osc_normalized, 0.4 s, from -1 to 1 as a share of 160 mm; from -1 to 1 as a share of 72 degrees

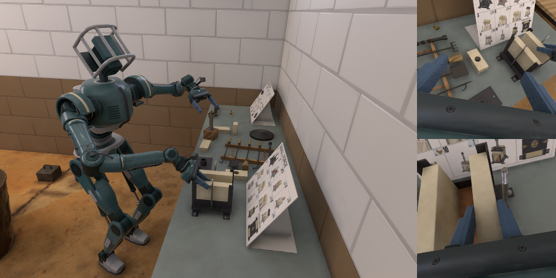R 661 -95 135, 74 26 -62, 33 -94 0, 32. L 483 269 346, 78 -30 -54, -36 -93 0, 110. Base. Camera 1073 -967 826, -38 81 -44, 90 44 2

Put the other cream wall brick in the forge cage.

[-0.002, 0.000, -0.001, 0.000, 0.006, 0.000, 0.15, 0.000, 0.000, 0.000, 0.000, 0.000, 0.000, -1.00, 0.000, 0.000, 0.000]
